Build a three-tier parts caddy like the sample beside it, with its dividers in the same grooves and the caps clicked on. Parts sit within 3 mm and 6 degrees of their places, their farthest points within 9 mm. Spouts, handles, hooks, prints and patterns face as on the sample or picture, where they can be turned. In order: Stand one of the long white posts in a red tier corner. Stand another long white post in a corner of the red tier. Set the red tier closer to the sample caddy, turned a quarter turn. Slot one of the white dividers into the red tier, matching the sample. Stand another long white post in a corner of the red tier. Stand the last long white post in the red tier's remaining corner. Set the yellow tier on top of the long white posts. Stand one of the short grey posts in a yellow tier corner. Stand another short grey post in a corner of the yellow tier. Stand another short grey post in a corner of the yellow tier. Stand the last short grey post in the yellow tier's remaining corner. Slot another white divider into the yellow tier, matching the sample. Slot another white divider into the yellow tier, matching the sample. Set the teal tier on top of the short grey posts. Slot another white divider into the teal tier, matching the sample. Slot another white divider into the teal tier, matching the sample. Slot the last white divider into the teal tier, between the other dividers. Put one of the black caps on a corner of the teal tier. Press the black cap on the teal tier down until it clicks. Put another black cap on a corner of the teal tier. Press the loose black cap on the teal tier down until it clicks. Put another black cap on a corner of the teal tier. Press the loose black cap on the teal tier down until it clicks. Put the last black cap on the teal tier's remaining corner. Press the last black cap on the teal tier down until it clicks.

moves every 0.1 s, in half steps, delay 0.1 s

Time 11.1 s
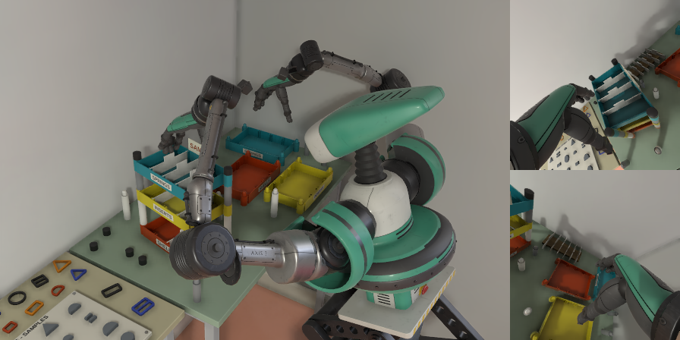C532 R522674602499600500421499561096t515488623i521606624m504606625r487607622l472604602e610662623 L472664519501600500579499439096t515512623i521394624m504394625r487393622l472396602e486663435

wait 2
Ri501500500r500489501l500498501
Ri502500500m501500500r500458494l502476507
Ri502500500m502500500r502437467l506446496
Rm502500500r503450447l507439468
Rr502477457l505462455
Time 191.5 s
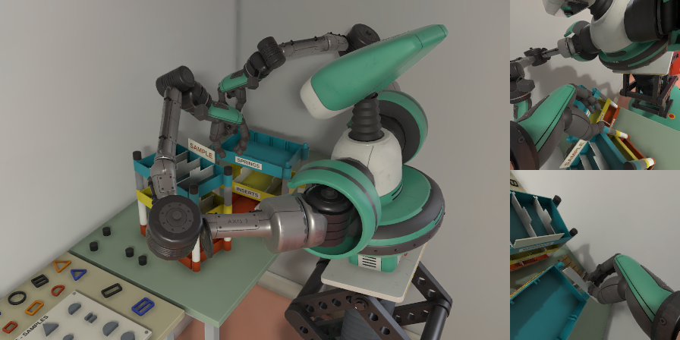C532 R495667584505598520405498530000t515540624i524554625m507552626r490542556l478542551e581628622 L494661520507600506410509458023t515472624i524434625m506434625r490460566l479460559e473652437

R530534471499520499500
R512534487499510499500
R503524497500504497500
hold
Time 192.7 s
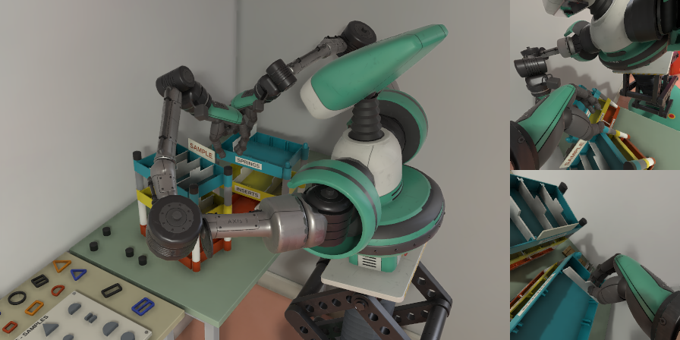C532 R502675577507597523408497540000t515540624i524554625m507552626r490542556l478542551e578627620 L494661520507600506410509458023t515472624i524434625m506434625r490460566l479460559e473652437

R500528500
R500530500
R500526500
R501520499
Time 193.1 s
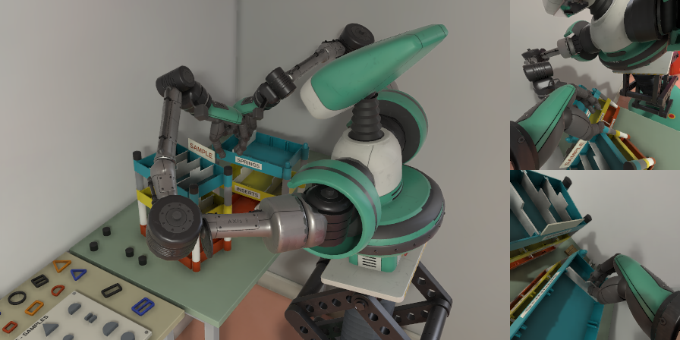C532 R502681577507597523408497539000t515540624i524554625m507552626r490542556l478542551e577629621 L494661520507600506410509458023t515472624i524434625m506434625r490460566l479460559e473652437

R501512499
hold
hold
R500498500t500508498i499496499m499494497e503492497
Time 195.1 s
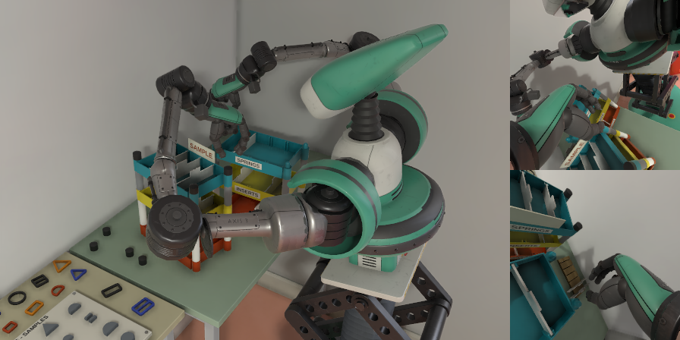C532 R484676600498597523400499496020t515529624i524564625m506565625r490540565l479539559e585637626 L494661520507600506410509458023t515472624i524434625m506434625r490460566l479460559e473652437

R443518575499460501500
R442522572500460500500
R444526571500462500500e465516497
R449538565500462500500
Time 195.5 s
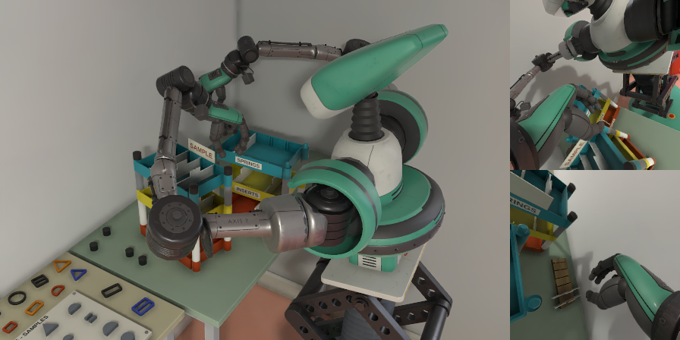C532 R473679613493597522404499472020t515529624i524564625m506565625r490540566l478539559e582641626 L494661520507600506410509458023t515472624i524434625m506434625r490460566l479460559e473652437

R456552558501462501500
R467572546500460500500
R474582536500460500500
R485590522500460500500
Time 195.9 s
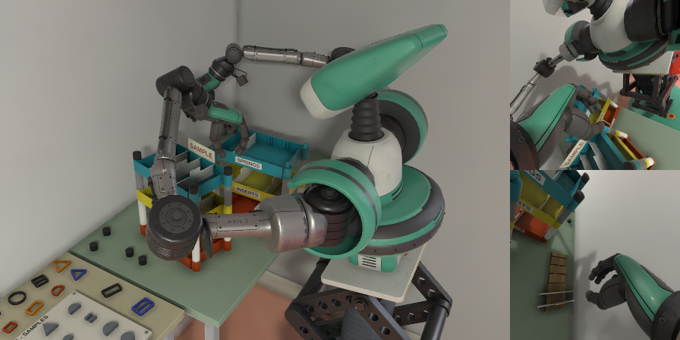C532 R464693625488598518417500445020t515529624i524564625m506565625r490540566l478539559e572650625 L494661520507600506410509458023t515472624i524434625m506434625r490460566l479460559e473652437

R492592512501460501500
R499594504500460500500e473544491
R500594503500460500500e469542487
R501594501500460500500e464546483
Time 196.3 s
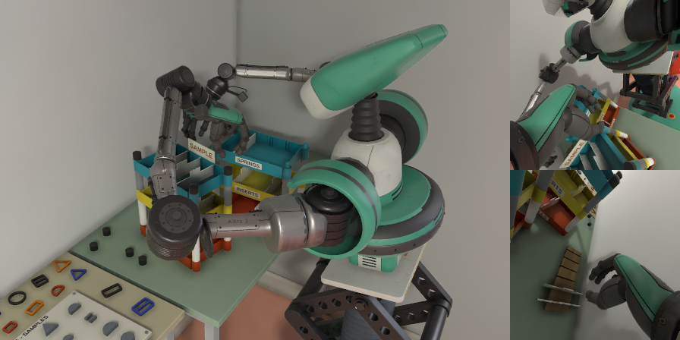C532 R463710626484598514432500426020t515529624i524564625m506565625r490540566l478539559e567657624 L494661520507600506410509458023t515472624i524434625m506434625r490460566l479460559e473652437

R501590501500464500500e460548478
R500572500500474500500e467538480
R500552500500484500500e477526484
R501526499
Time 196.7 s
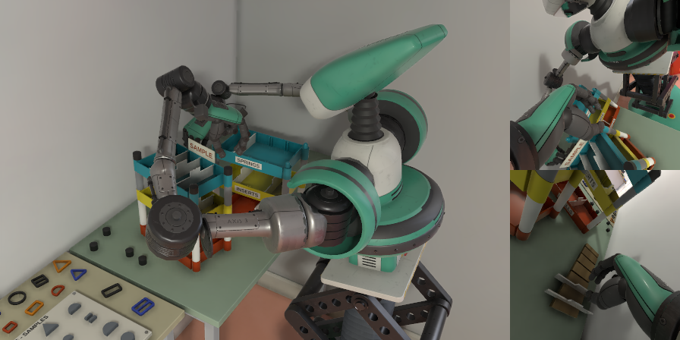C532 R463727626482598510450500413020t515529624i524564625m506565625r490540566l478539559e560666620 L494661520507600506410509458023t515472624i524434625m506434625r490460566l479460559e473652437

R501508501
hold
hold
R500514500t500503500i500498500m500498500
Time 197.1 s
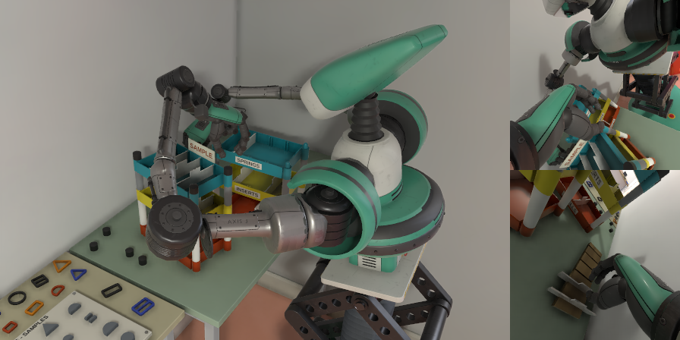C532 R463729627481598510451500413020t515529624i524564625m506565625r490540566l478539559e558668619 L494661520507600506410509458023t515472624i524434625m506434625r490460566l479460559e473652437

R500530500503500500500t500505500i500496500m500496500
R500534500t500505500i500496500
R500526500t500505500i500495500m500496500
R501514501t500505500i500495500m500496500
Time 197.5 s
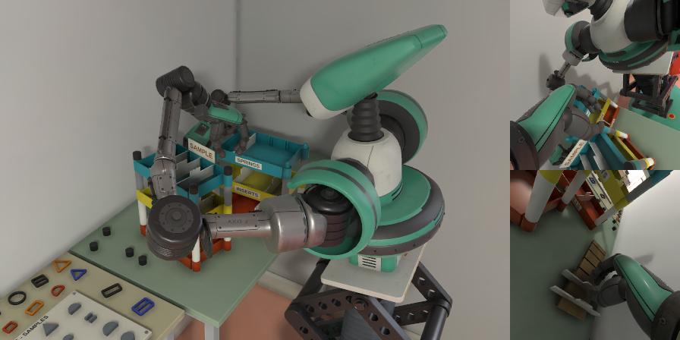C532 R463734627481598511452501413012t515534624i524560625m506561625r490540566l478539559e557670618 L494661520507600506410509458023t515472624i524434625m506434625r490460566l479460559e473652437

Rt500505500i500495500m500496500
Rt500505500i500495500m500496500
Rt500505500i500495500m500496500
Rt500501500i500499500m500496500
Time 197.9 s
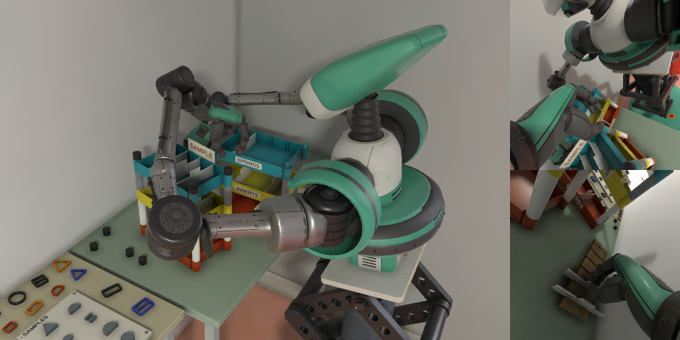C532 R463736627481598511452501413002t515539625i524555626m506556625r490540566l478539559e557671618 L494661520507600506410509458023t515472624i524434625m506434625r490460566l479460559e473652437

R500498500m500495500
R500488500t500506498i499496499m500499499
R500472500500498500500t501512496i499494498m500499498r500501498l501501498
R501454499500492500500t501516494i498493497m500497497r500500497
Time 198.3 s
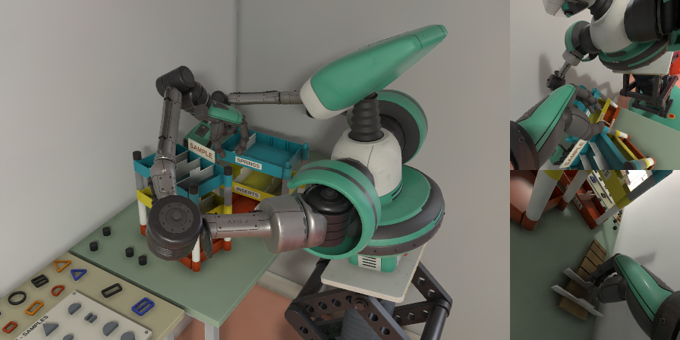C532 R463734627481598511452501413000t515539625i524554626m506554625r490540566l478539559e557671618 L494661520507600506410509458023t515472624i524434625m506434625r490460566l479460559e473652437

R503438497500484500500t501514495r500500497l501501497
R508418494500472500500t502512496i498494498m500494497r500500497e489464497
R514402491500464500500r500500497l500500498e487456496
R524396484500462500500r500500497l500500498e494454500
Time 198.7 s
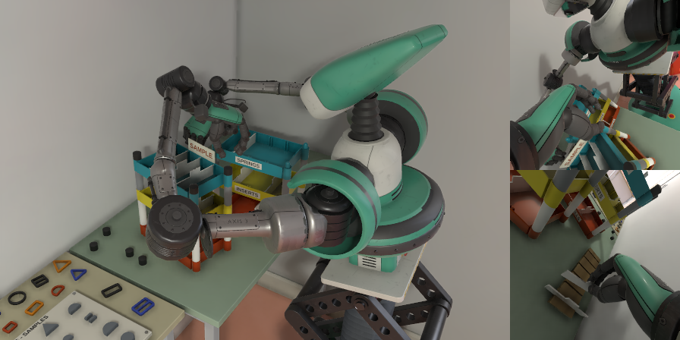C532 R464720626480598509464501407000t515541624i524554626m507555625r490540562l479540556e557666619 L494661520507600506410509458023t515472624i524434625m506434625r490460566l479460559e473652437

R533396476499460499500e503458503
R543400469499460499500r500501497l500501498e514460508
R553408465499460499500e523468514
R558414459499460499500r500501497l500501498e531468513
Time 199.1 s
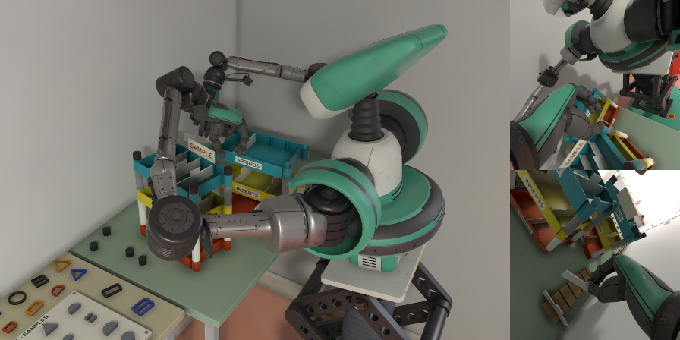C532 R473698620478598502495501400000t515541624i524554626m507555625r490541558l479541553e559655620 L494661520507600506410509458023t515472624i524434625m506434625r490460566l479460559e473652437

R563418457499460499500
R562418455500460500500
R562422455500460497500r499501499l500501499
R562420455500460497500
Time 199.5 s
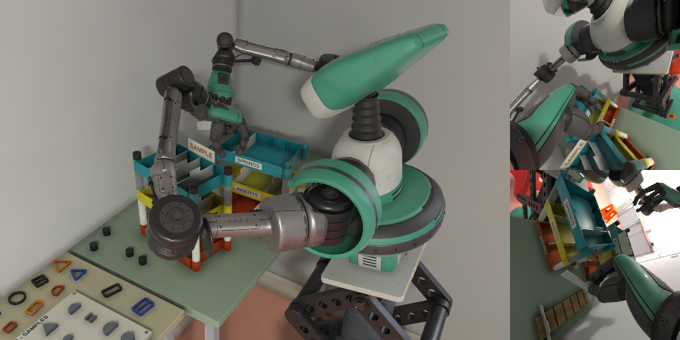C532 R483683612478597497519501402000t515541624i524554626m507555625r490541557l478541552e564651622 L494661520507600506410509458023t515472624i524434625m506434625r490460566l479460559e473652437

R564422453499460499500e520474505
R565428446499460499500e521470504
R569438439500458497500
R569448430500458497500
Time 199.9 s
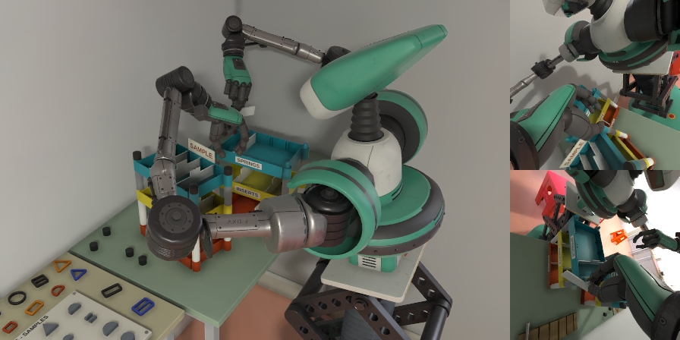C532 R498667600480598491548502413000t515541624i524554626m507555625r490542556l478542551e570645624 L494660520507600506410509458023t515472624i524434625m506434625r490460566l479460559e473652437

R570464423499460499500
R569478416499460499500
R568492413499460499500e513496504
R566506411500460497500e507494501
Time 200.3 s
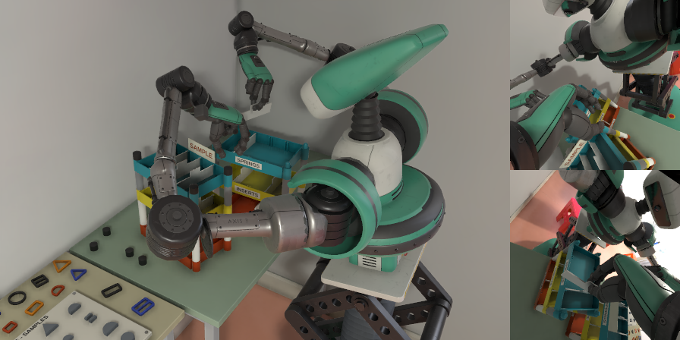C532 R510662586483598487568502427000t515541624i524554626m507555625r490542556l478542551e572644625 L494661520507600506410509458023t515472624i524434625m506434625r490460566l479460559e473652437

R561518412499462499500
R553534424497464497500
R542546441497468497500
R526548464499478499500
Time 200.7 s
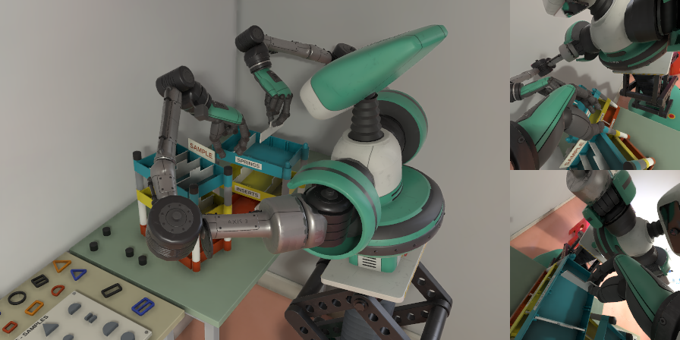C532 R522667570488598483585502447000t515541624i524554626m507555625r490542556l478542551e573644625 L494661520507600506410509458023t515472624i524434625m506434625r490460566l479460559e473652437

R512542481499488499500
R503524494
R501508499
hold
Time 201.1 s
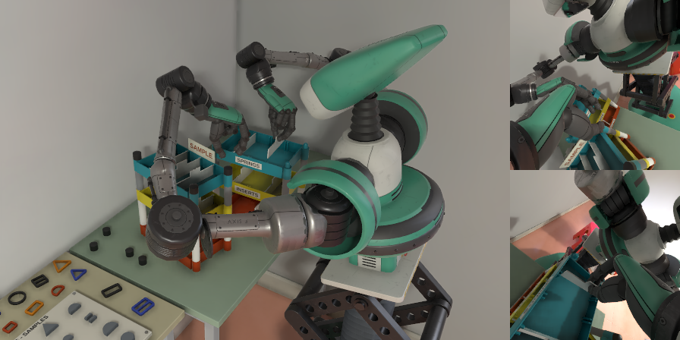C532 R524673566490598482589501454000t515541624i524554626m507555625r490542556l478542551e571648625 L494661520507600506410509458023t515472624i524434625m506434625r490460566l479460559e473652437

hold
R499502499500506494500
R497504500500510489500
R497506500500510489500
R499508501
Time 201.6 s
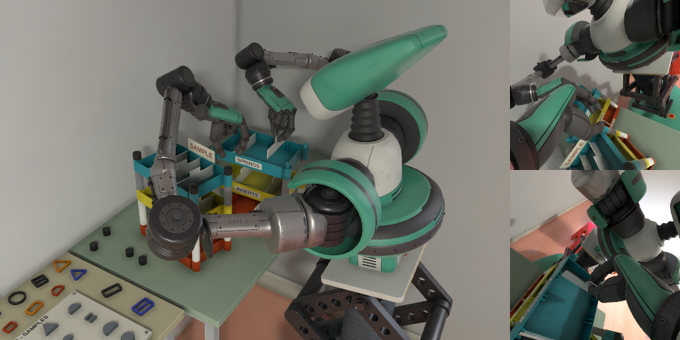C532 R524674566493598482587497451000t515541624i524554626m507555625r490542556l478542551e571648625 L494661520507600506410509458023t515472624i524434625m506434625r490460566l479460559e473652437

R500508500500502497500e503494500
R500508500e503494500
R500512500e506502503
R500522500
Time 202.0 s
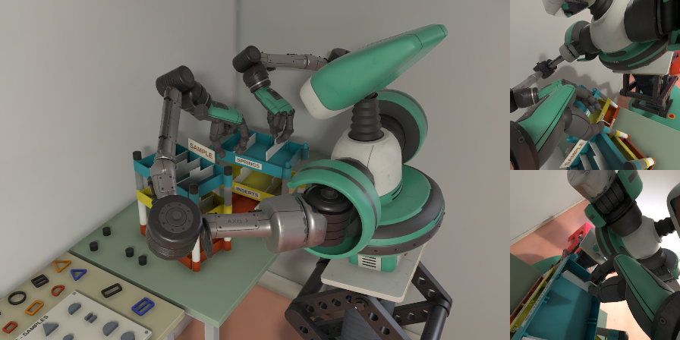C532 R524675566495598482586495449000t515541624i524554626m507555625r490542556l478542551e571648625 L494660520507600506410509458023t515472624i524434625m506434625r490460566l479460559e473652437

R500528500
R500530500
R500526500
R503520500
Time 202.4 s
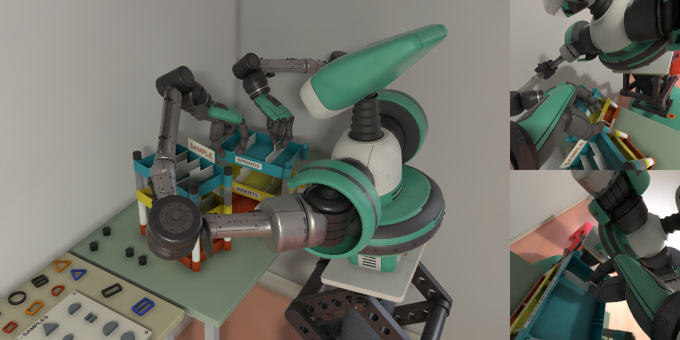C532 R524681566495598482586495449000t515541624i524554626m507555625r490542556l478542551e571650625 L494661520507600506410509458023t515472624i524434625m506434625r490460566l479460559e473652437

hold
hold
R500500500
hold
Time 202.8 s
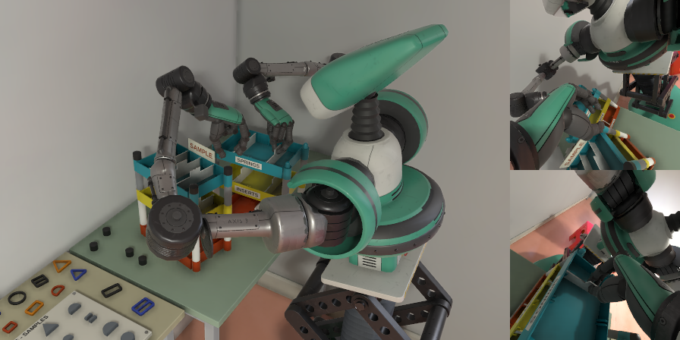C532 R524683566495598482586495449000t515541624i524554626m507555625r490542556l478542551e572652626 L494661520507600506410509458023t515472624i524434625m506434625r490460566l479460559e473652437

Rt502509497i499495498m499496498r500501500
Rt501503499i500498499m500498499
R500498500t500499500i500501500m500501500r500499500
R500496500t500499500i500501500r500499500
Rt500498500i499502500m500502500
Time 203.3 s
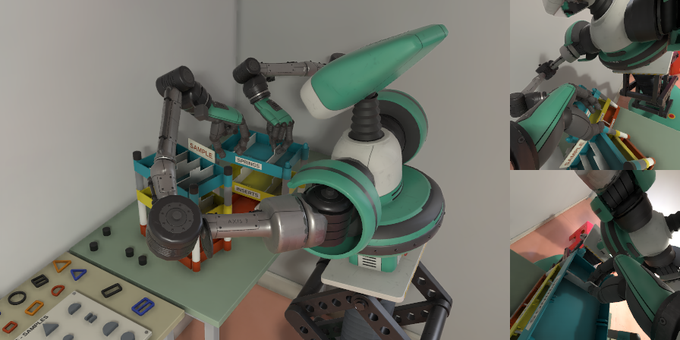C532 R524683566495598482586495449001t515539625i524555626m507556625r490542556l478542551e572652626 L494661520507600506410509458023t515472624i524434625m506434625r490460566l479460559e473652437

Rt500498500i500503500m500503500
R500496500t500494500i500506500m500506500r500500501l500499501
R500486500t500491500i500509500m500508500r500498503l500500503
R500474500500502500500i500507500m500505501r500499506l500499504
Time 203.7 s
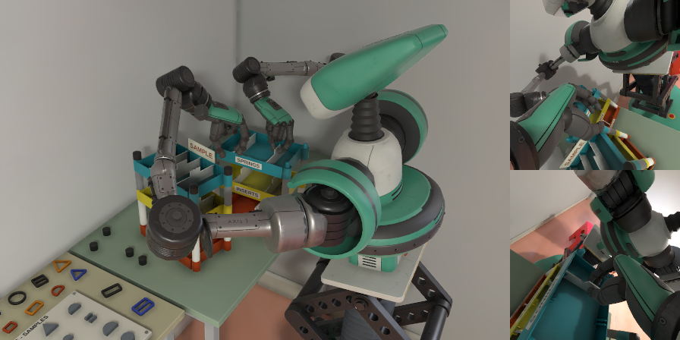C532 R524682566495598482586495449013t515534625i524561626m507562625r490541557l478541552e572651625 L494661520507600506410509458023t515472624i524434625m506434625r490460566l479460559e473652437

R497460509500508503500l501497504
R492454523500514503500i500501500r500500503l501498504
R481460549500524503500r500500502e523486505
R472474570500530503500r500500502e531490508
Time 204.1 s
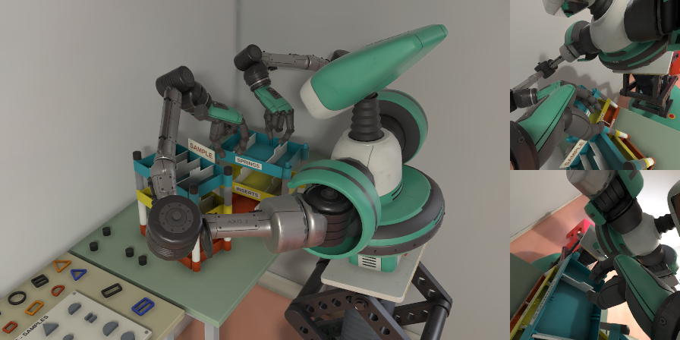C532 R522674571492598483581496441020t515529625i523565626m507565626r490540563l478539557e574649626 L494661520507600506410509458023t515472624i524434625m506434625r490460566l479460559e473652437

R467488587500536503500r500500502l500500502e531496508
R464498593502536504500r500500502e531502508
R463504594502538504500r500500502
R461506593503538506500
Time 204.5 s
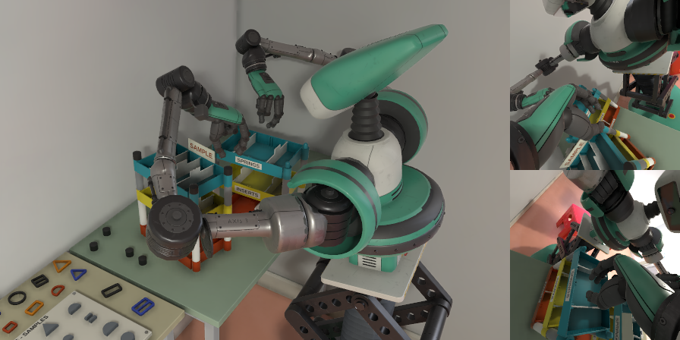C532 R516673587487598485566497425021t515529625i523565626m507565626r490540565l478539559e579648627 L494661520507600506410509458023t515472624i524434625m506434625r490460566l479460559e473652437

R460510592502538507500
R457514589502538507500
R454524583502538504500
R450534576502538504500e490504499
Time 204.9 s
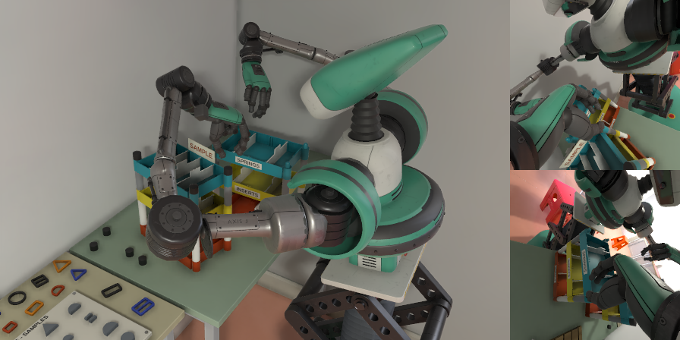C532 R507675606479597489543499410021t515529625i523565626m507565626r490540566l478539559e581650628 L494661520507600506410509458023t515472624i524434625m506434625r490460566l479460559e473652437

R444548568502538504500e489506497
R441556557503538506500
R439566544503538506500
R439572536502538507500
